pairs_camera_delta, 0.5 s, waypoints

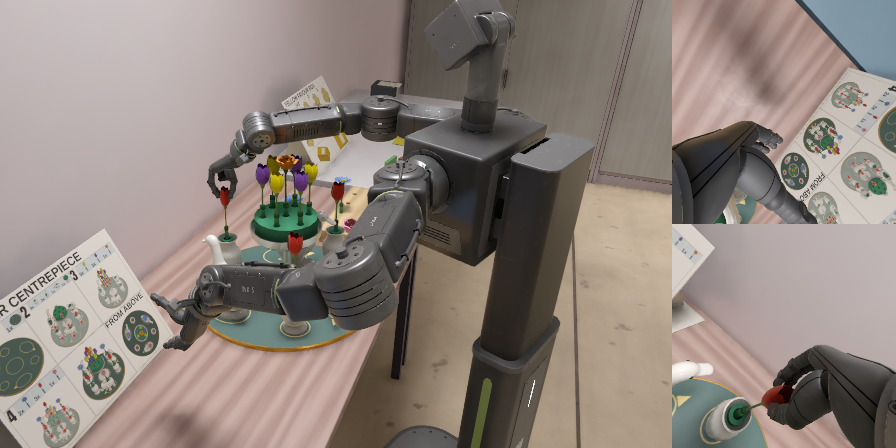R -281 -76 1490, -3 88 48, -95 -18 26, 18, tips 12 22 104, 20 51 105, 6 54 104, -8 35 50, -18 34 46. L -324 182 1112, -84 -7 53, -15 -92 -37, 81, tips 13 12 103, 17 -91 104, 4 -92 105, -11 -92 102, -23 -90 84. Base. Camera 864, 3 -88 -48

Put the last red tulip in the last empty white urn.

R: position x=+0 y=+6 z=+3 rotation rx=+0.0 ry=+0.1 rz=+0.0 grip=-16 thumb thumb_x=+0 thumb_y=+4 thumb_z=+0 index index_x=-1 index_y=-2 index_z=+0 middle middle_x=-1 middle_y=-2 middle_z=+0 ring ring_x=+0 ring_y=+1 ring_z=-2 little little_x=+1 little_y=+0 little_z=-1 | L: position x=+0 y=+0 z=+0 thumb thumb_x=+0 thumb_y=+0 thumb_z=+0 index index_x=+0 index_y=+0 index_z=+0 middle middle_x=+0 middle_y=+1 middle_z=+0 ring ring_x=+0 ring_y=+0 ring_z=+0 little little_x=+0 little_y=+0 little_z=+0 | base forward=+0 left=+0 turn_left=+0.0
